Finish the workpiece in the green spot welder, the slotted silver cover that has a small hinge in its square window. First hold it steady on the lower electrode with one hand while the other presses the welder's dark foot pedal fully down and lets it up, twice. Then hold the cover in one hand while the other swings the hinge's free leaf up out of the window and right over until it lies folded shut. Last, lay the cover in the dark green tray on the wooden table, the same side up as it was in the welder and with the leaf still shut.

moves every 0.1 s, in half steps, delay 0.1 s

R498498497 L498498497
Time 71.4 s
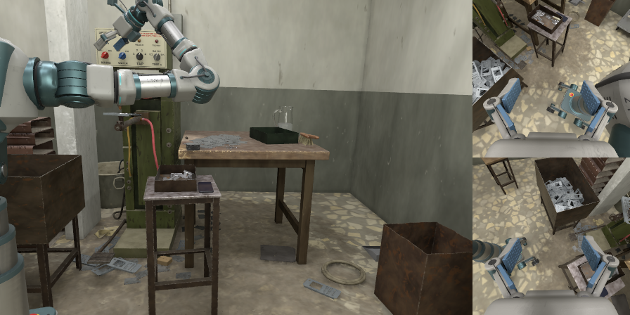C513 R388476537425562524524491597096e472504499 L300488491555566551568501426096e207500460

B501500497
B505500490
R501496497 B511499481
B516499471
B521499461
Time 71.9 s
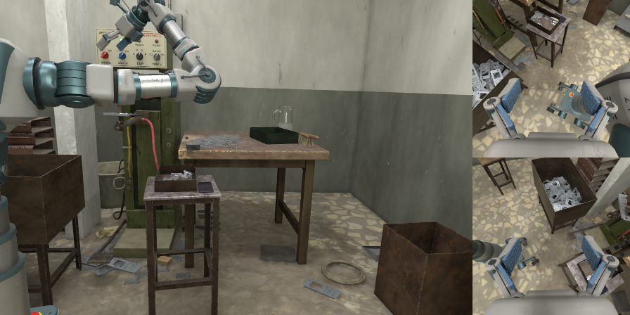C513 R391476538426562527528491596096e473504497 L301488495557566549564501424096e207501466

B525498452
B530497444
B533497438
B536497432
B539496426
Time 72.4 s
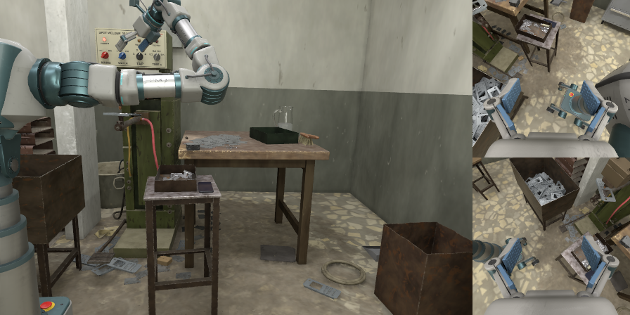C513 R408476542433562541546491588096e481504486 L312488517566566537548501412096e213501505

B542495422
B542495421
B543495419
L504496495 B543495418
R502498496 B543496419
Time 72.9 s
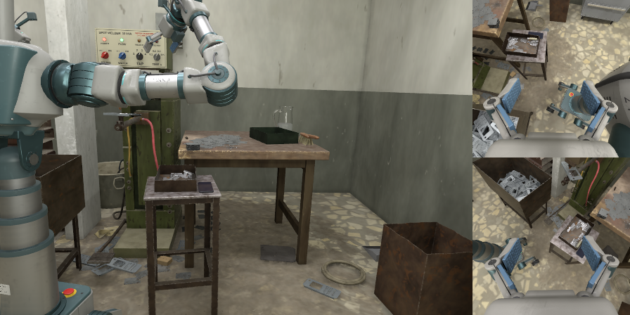C513 R435476540449562559570491571096e487504466 L335488545574566516520501402096e237501561

B541496423
B539496427
B536496431
B533497437
B530497444
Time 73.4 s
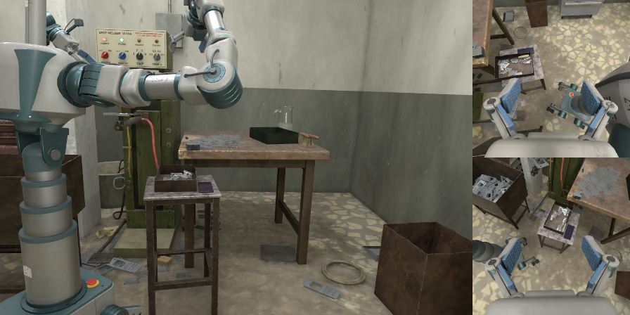C513 R458476532467562571587491549096e488504445 L364488564575566495492501400096e275500608

B526498452
B521499460
B516499469
B511499480
B505500490
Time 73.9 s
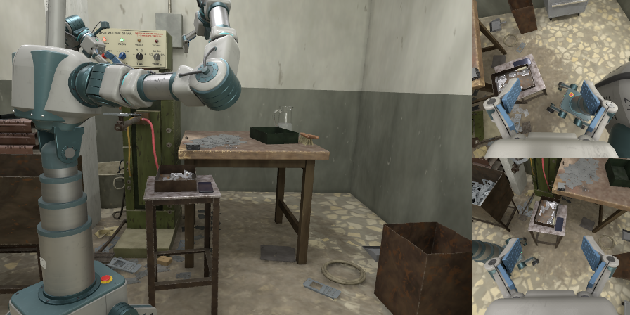C513 R470476525478562575593491535096e486504433 L382488571573566483477501403096e303500630

hold
hold
hold
hold
hold
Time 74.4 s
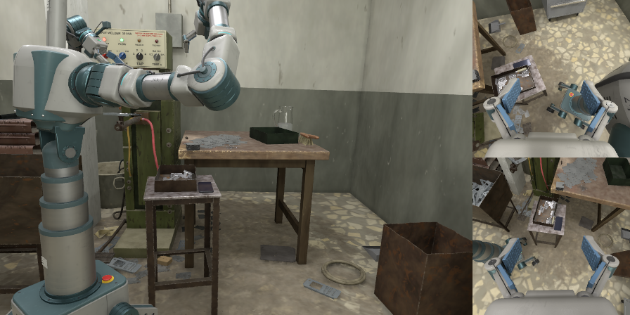C513 R470476524479562575594491534096e485504432 L383488571573566483476501403096e306500632

hold
hold
hold
R496498501 L494498502
R488498511504496502500 L478500515498506501500
R478500524508492504500 L460502530497514499500
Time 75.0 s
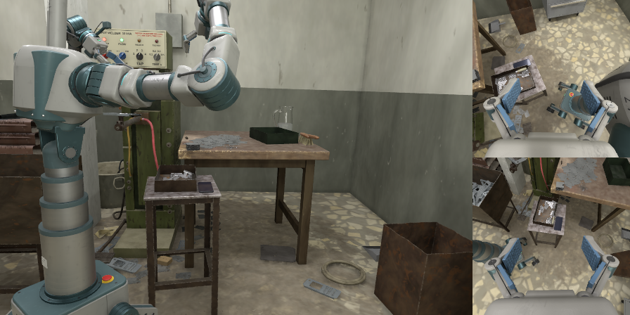C513 R471476524478562576594491534096e485504432 L382488571573566482476501403096e306501632

R464502543510486508500 L440510547496520501500
R454502557511482509500 L428520561497522502500
R451502564512480511500 L428532565498518501500
R453502563513480513500 L435540565501512502460e414566452
R452500561513480513500 L443552562503504501460e448580455
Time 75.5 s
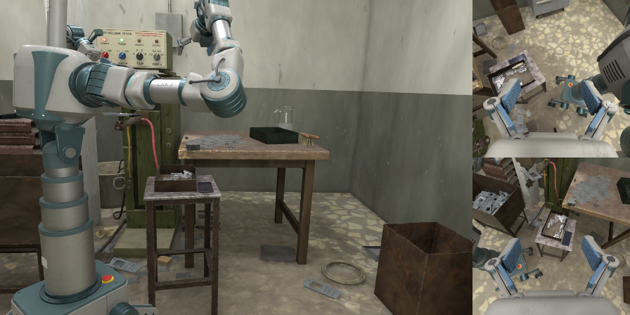C513 R461478538462552577588495547096e490508443 L366494586569565469460499408096e282516624

R452500561512482511500 L449562561503500501460e478596460
R453500563511482509500 L458572560506494501460e495604460
R453498563509480510500 L461578557508488502460e493598450
R454496565508480512500 L466584554508484502460e470582434
R453496563508480512500 L471586551507482500471e454564420
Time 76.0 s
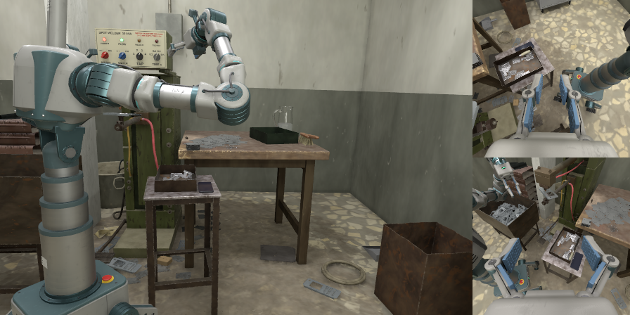C513 R449478556443540572578499562096e495515464 L354513603571566475465502407020e275542612

R451496564507480510500 L476588547507478500500e459558417
R453494563507482510500 L480590545508474502500e466558414
R453494563507484510500 L481594544508472502500e482564413
R455494562506484508500 L483594543507472500500
R456494563503484508500 L485596539507470500500
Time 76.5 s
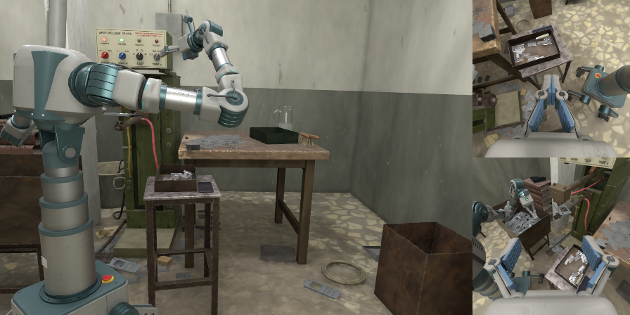C513 R436478574428530563566502575096e495520488 L348538615575566494485508401000e267560589

R456492563503484508500 L487596538506470501500
R455492562504486507500 L487596535506468501500
R456492563504488507500 L487598535504468499500
R456492563502488506500 L488598532503466501500
R458492562502488506500 L488598532501466502500
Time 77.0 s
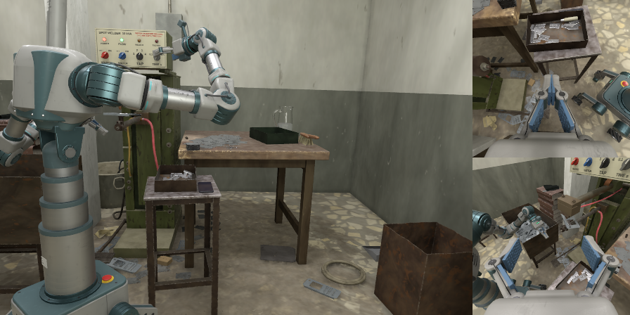C513 R424477592418524552554504584096e488521510 L345565626574565517512511401000e271575564

R458492562502490506500 L488600529501466502500
R458492562501492504500 L487600528501466502500
R458492562502492503500 L487600528498464501500e547526437
R458492562502494503500 L486600526497464502500e554526447
R456492563501494504500 L486600526497466502500e554524454
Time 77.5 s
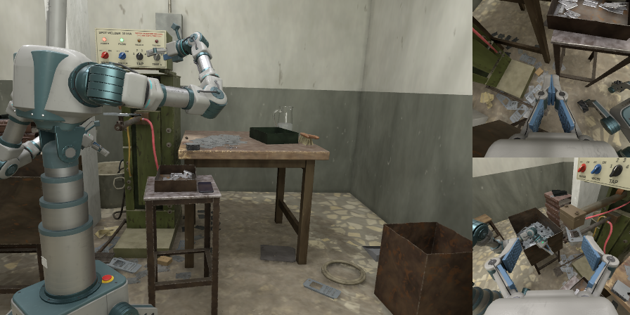C513 R412475610412521543544505589096e477518529 L341593634564567537541510410000e279583545

R458494562499496503500 L485600524495466503500e555520463
R458494562501498502500 L482600524492464503500e556518472
R458494562501498502500 L481602522491466501500e557518481
R458494562 L480602521491466501500
R457496565 L480602521489466502500
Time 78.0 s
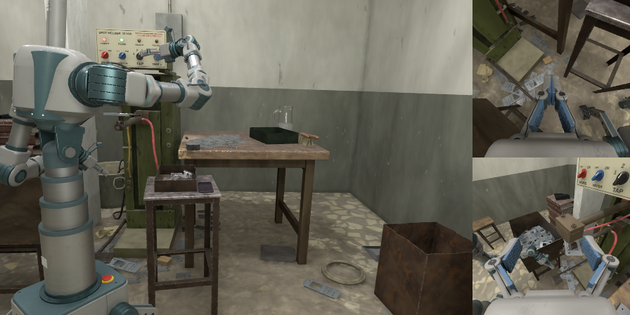C513 R400475628409519538540506592096e463512543 L337621640550571550566506425000e292588536

R458496562502504499500 L479600519487466502500
R458496562 L476602518485466503500
R459496561502506499500 L475598517482466502500
R461496557502506499500 L475596517482468502500
R471496543502506499500 L477580513485474503500e542508534
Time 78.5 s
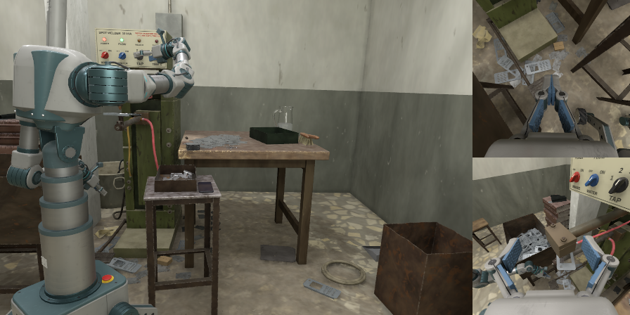C513 R388475646410519540541505591096e445502553 L330649645534579552585498448000e305591538

R482496527502506499500 L483554507488482501500e533506528
R493496512 L494526502493488500500e519504518
L500508500
R504496495500502500500
L501496497
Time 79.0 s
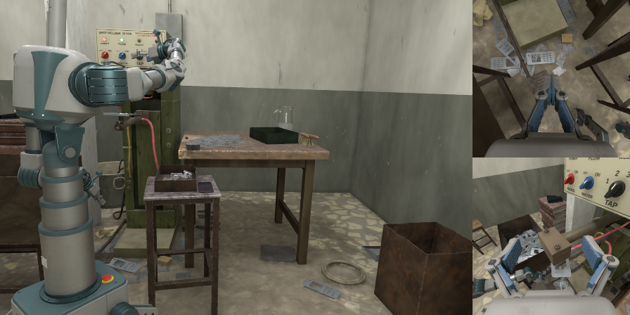C513 R384475652411520542543504590096e436497556 L327660647527583549591495458000e311592544

hold
hold
R501496494
R502494492 L501494497
R501492490
hold
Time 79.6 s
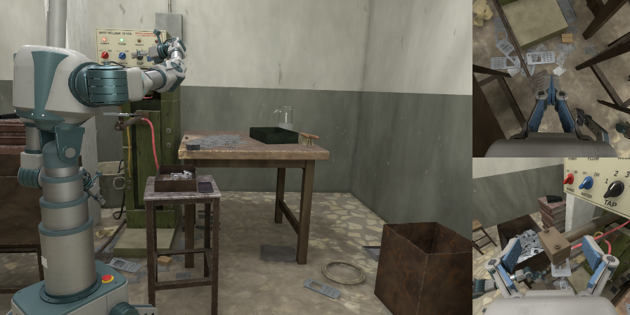C513 R384474652412520542544504590096e436497556 L327660647527583549591495458000e311592544

hold
hold
R501502494 L501500497
R501510494e497510502 L501506497e486508504
R502520496e501520504 L501516497e477518506
R501528497e503530505 L498528497e477528506
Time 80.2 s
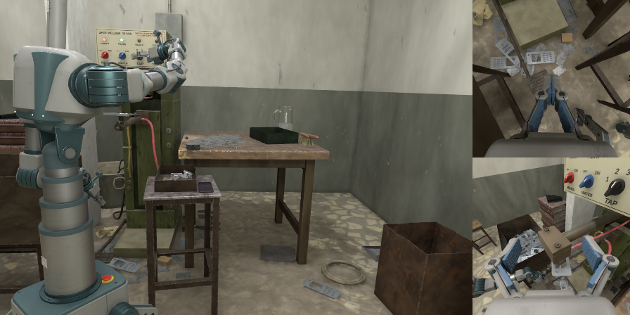C513 R385476652412520542544505590096e437498556 L327661646527583549591495458000e310593544

R501534497498500501500e507540507 L499534498e480534506
R502544496e510550508 L498542497498500501500e481538508
R502550496e513556508 L499548496e482540510
R503548498e513554508 L501546497e486540507
R502544496e511552509 L501544497e488540508
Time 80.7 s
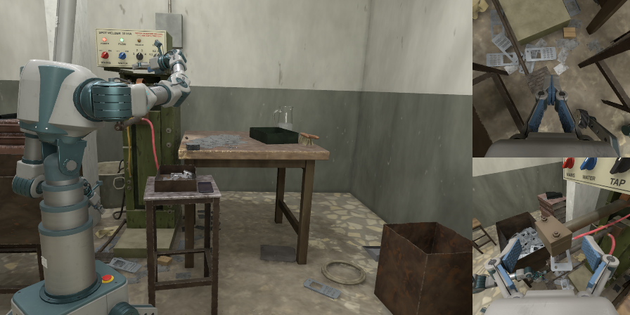C513 R385489652412520542544506590096e441511557 L327673646526583548591496459000e304602544

R499540496e511550509 L499540498e490540507
R499540496e511550509 L499538498e492540506
R502540496e511550509 L501538497e492538506
R502540496e511552509 L501542497e493538507
R499538496e509550510 L499538498e493538507
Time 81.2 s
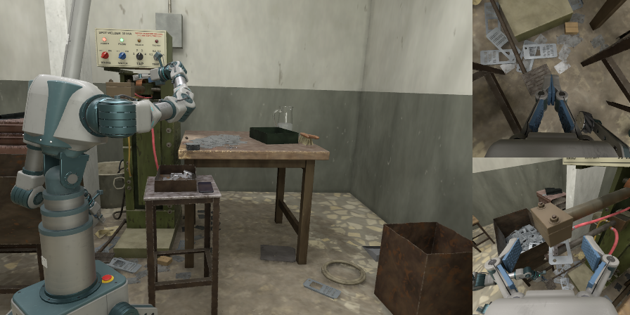C513 R385501653412520542544506590096e446525559 L326686646526583549591496459000e301612545

R499540496e511548509 L499538498500502500500e493538507
R499538496498500501500e512548511 L501538497e494538506
R502538496e512550511 L501538497e494538506
R502538496e512550511 L499536498e494538506
R499540496e512550511 L499538498e494538506
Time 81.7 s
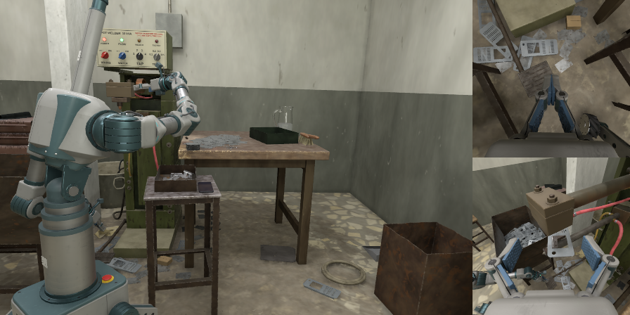C513 R385513653412520542544507589096e450538562 L326697645526584548591496458000e300623545

R499536496e511548512 L501536497e494538506
R499536496e511548512 L501538497e497538507
R499536496e512548511 L500536500e497538509
R499536496e512548511 L500536500e496538508
R501538494e513550513 L500538500e496538508
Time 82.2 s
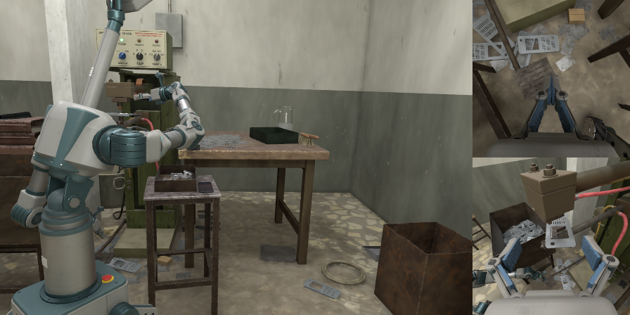C513 R385524653412520542544507589096e455551564 L326708645526584548591496458000e298633546

R502538496e513550513 L502538499e497538509
R499538496e511550512 L503538501e498538508
R498536494e511548512 L503536501e498538508
R498532494503500501500e511546512 L503534501e496536508
R498528494e511542512 L503530501e496536508
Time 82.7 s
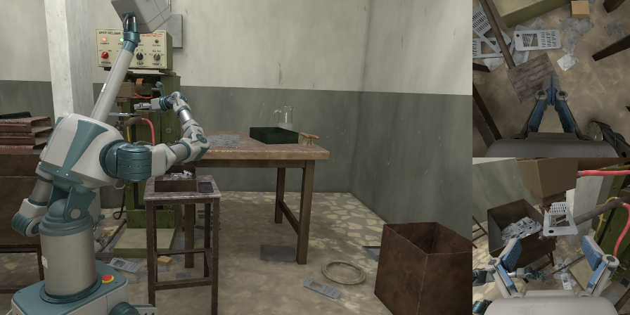C513 R385535652412520542544507589096e459564567 L326719646526584548591496458000e297643547

R498524494e509538513 L502524503502500499500e496536505
R498516494502498499500e506528513 L502516503e496528505
R497504492e501516509 L502508503502500499500e497516507
R496494491 Le500506507
L500496500
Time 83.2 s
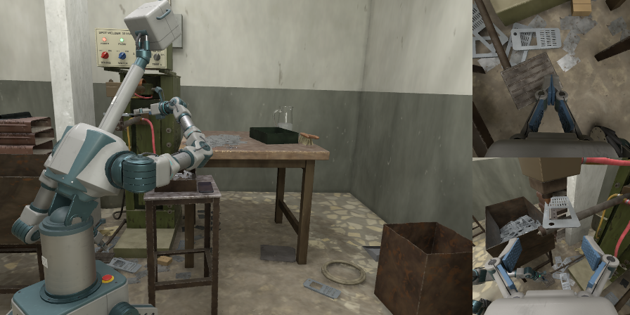C513 R384539652411520542544505590096e462572569 L327725647527583549591495458000e295650548

hold
hold
hold
Re502496499
Re513474494
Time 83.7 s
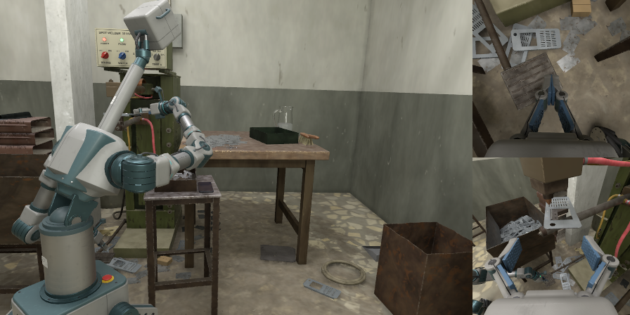C513 R384539651411520542544505590096e462572569 L327725647527583549591495458000e295650548

R501498497e523460484
Re522452483
Re518452483
Re512452485
R502500499e505454487
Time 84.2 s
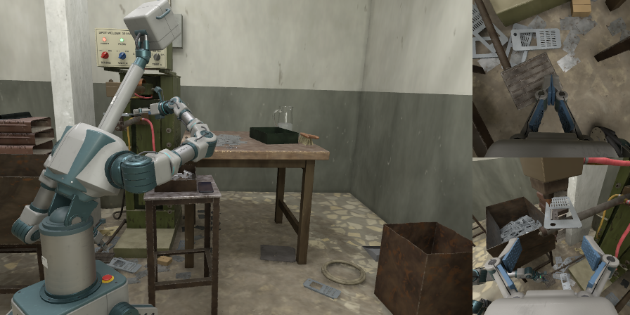C513 R384539651411520542544505590096e468561565 L327725647527583549591495458000e295650548

R501498497e503456486
R501498497e498458489
R490504509e484478501 L499500498500498500500
R475508524 L499504498500496500500
R461514536 L496508498498494501500
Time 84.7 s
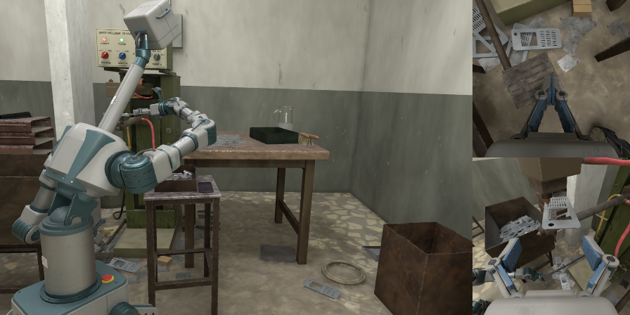C513 R383540653411519542543505590096e468549562 L327725647527583549591495459000e296650548

R457516543 L493512497497490502500
R460512537500502500500 L492514498496488501500
R467508527 L492516498496488501500
R472504519 L491516497496488501500
R474504515 L491516497497488502500
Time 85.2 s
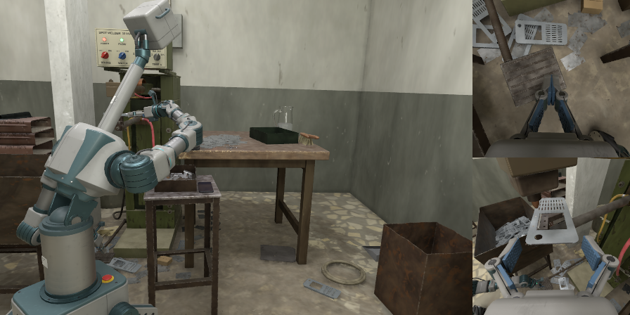C513 R373544664411520542544505590096e454552570 L325730646522585549594495468000e300652548

R475504512 L492514496497488502500
R475504510 L495512496497490502500
R474502508 L496508498498492501500
R476502507 L497504499
R485500503 L497500499498498501500
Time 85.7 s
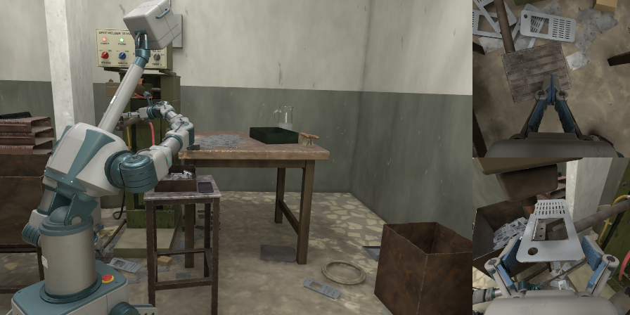C513 R366546668411520542544505590096e446553573 L324734646516586548597495476000e305654547

hold
hold
R501496497500500500460
R501498497500500500460
R499498496500500500460
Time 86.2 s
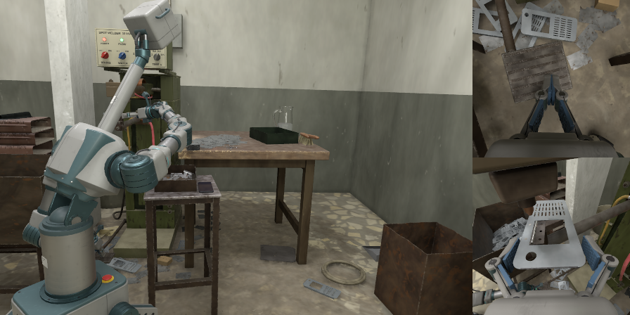C513 R364546668412520542544505590091e443553573 L323734646516587547597495477000e306654548

R499496496500500500460
R499496496500500500490
R499498496500500500490
R499498496500500500490
hold
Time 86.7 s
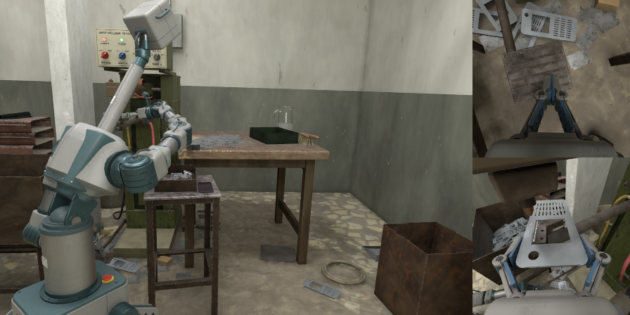C513 R364546668412520542544505590085e443553573 L324734646516587547597495477000e306654548

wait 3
L500516500
L500536500
L500554500
L500566500
L498594501
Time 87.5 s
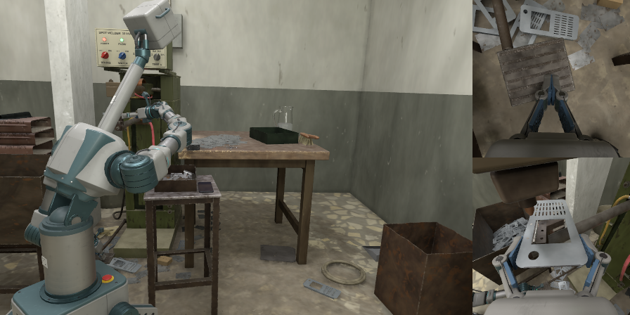C513 R364546668411520542544505590085e443553574 L324739646516586548597495477000e307655550

L499602503
L501602504
L501596504
R496502505 L500496500500500500510
L500498500
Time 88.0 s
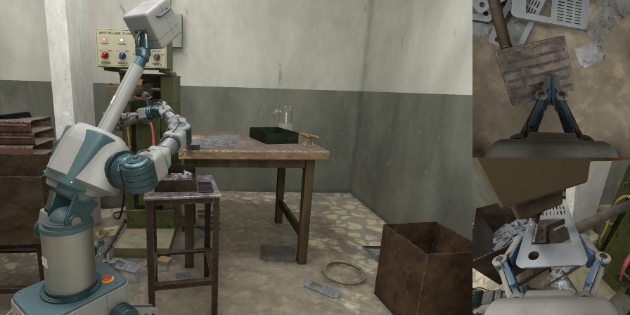C513 R365546667412520542544505590085e442554574 L324757645516586549597495477000e309656562

R496504505 L500518500497500499505
hold
hold
L507508500
R496504505 L500502500
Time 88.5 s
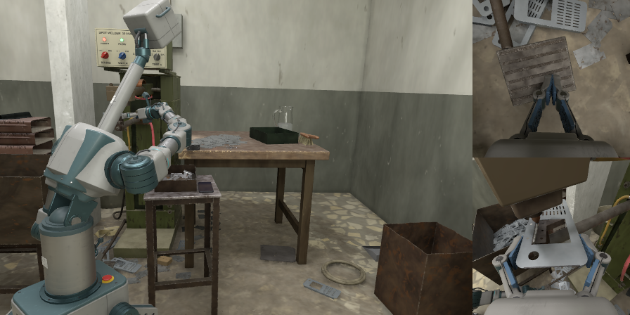C513 R365546667411519542544505590085e442554574 L323753645516586548597495477000e308656558

L500506500500500500497
hold
R496502505499500498500 L500526500499500498505
hold
L500528500
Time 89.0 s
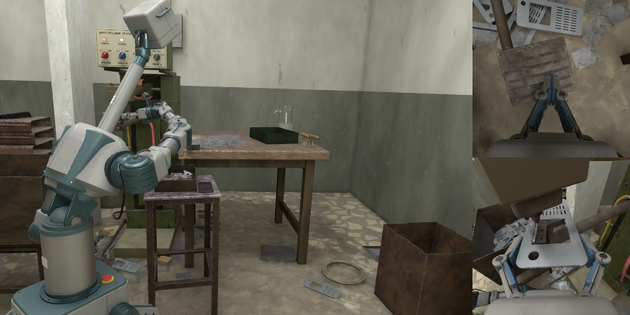C513 R365546667411519542544505590085e442555574 L323747645516586549597495477000e307656554

L500510500
L500486500
L501474497
L501472497
L502476496
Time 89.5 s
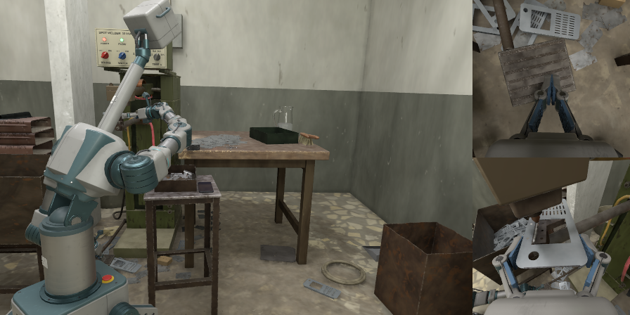C513 R365546668411519542543506590085e442554574 L323740646516586549597495477000e306655551

L501480494
L500472500
L500476500
L501500497
L499528498
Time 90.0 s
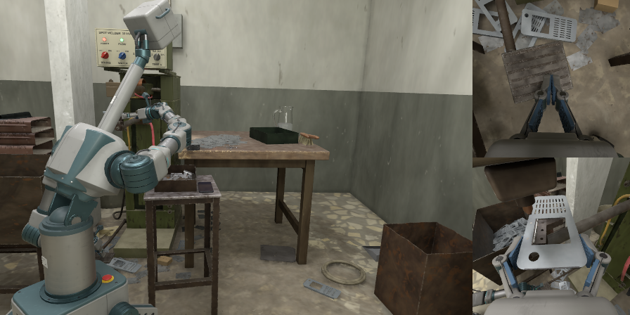C513 R364547669411520542544506590085e443554574 L323734646516586548597494477000e305654548

L499552498
L499566498
L502590499
L503604501
L503606501
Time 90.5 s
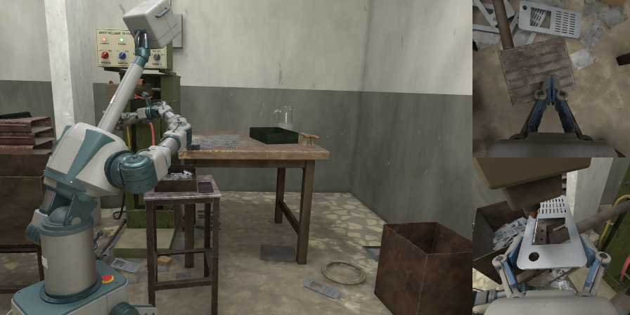C513 R365546667411520542544505590085e443554574 L323746645516585549597495477000e307655553

L504604502496500501497
L501580502496500501505
R496504505 L500504500500500500500
L500520500
hold
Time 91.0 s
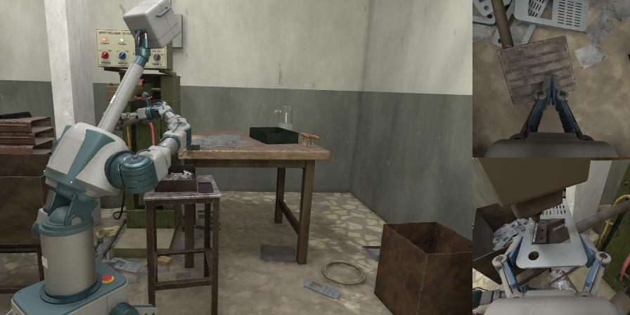C513 R365546667412520542544505590085e442554574 L323755645516585550597495477000e308656559

L501530502497500499500
L501538502497500499497
hold
L501510502
L501478502497500499505
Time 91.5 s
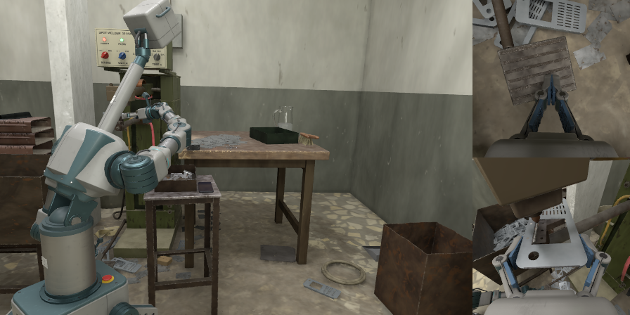C513 R365546667411519542543505590085e442555574 L323752645516585551597496477000e308656557

L501460502
L500458500497502499500
L502456499
L501456497
L503452505
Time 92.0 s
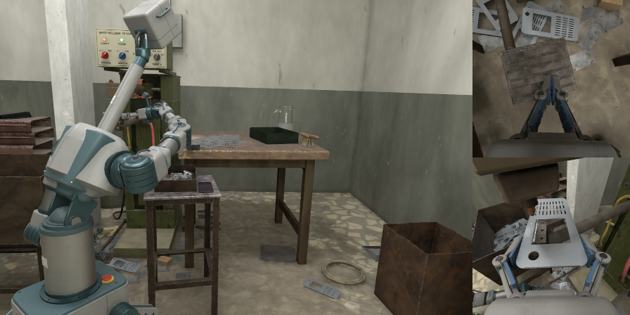C513 R364547668411519542543506590085e442555574 L323738645515586549597496477000e306654548

R499496496 L500450500
R504492492 L499464498
R514486488 L499476498
R537486480 L501486497
R561490469
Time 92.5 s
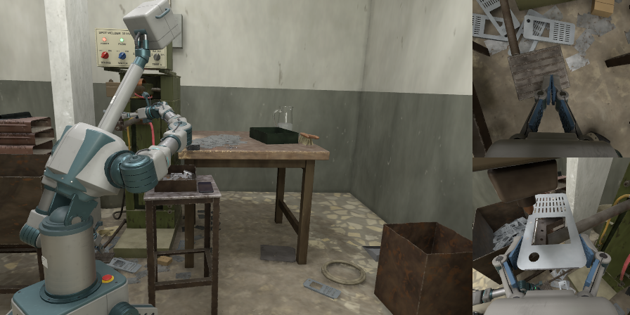C513 R365546668412520542544505590085e444553573 L323728646516586549597495477000e305653545

R576494463
R580496458
R582496457
R583494459
R570496465
